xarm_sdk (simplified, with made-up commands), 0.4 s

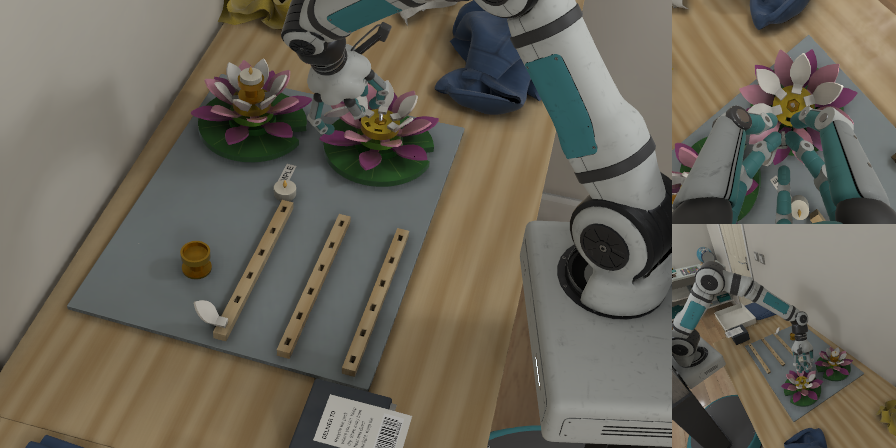R 407 -445 126, -32 -37 -87, 27 85 -46, 48, tips 0 -27 147, 26 -8 147, 5 6 147, -36 50 147, -9 -4 146. Base. Camera 429 962 1246, 0 -71 -71, -100 -3 3
arm.set_servo_cartesian([407.0, -445.0, 126.4, -152.3, -9.7, 157.4])
arm.set_gripper_position(260)
arm.move_thumb(0.0, -26.7, 146.6)
arm.move_index(25.6, -8.2, 146.6)
arm.move_middle(5.3, 6.3, 146.7)
arm.move_ring(-36.3, 49.9, 146.8)
arm.move_little(-9.1, -3.5, 146.5)
base.move(0.0, 0.0, 0.0)

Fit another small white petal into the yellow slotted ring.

arm.set_servo_cartesian([415.7, -441.5, 128.7, -154.1, -7.7, 156.2])
arm.set_gripper_position(244)
arm.move_thumb(0.0, -26.6, 146.6)
arm.move_index(24.7, -7.9, 147.3)
arm.move_middle(0.4, 3.1, 143.7)
arm.move_ring(-36.2, 49.9, 146.9)
arm.move_little(-3.0, -0.2, 142.9)
base.move(-0.1, -0.2, 0.0)
